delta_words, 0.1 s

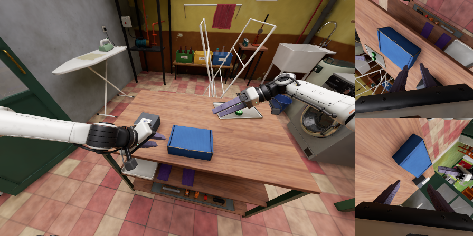R 199 369 432, -77 63 9, -58 -64 -50, 91. L -84 438 318, 40 77 50, -75 59 -30, 40. Base. Head 6 43. Camera 1366, 0 68 73, 100 0 0

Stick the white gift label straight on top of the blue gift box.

R right 0 L left 32 down 6 away 19 tipnear 1 ccw 6 tipright 8 B500500500 E499500
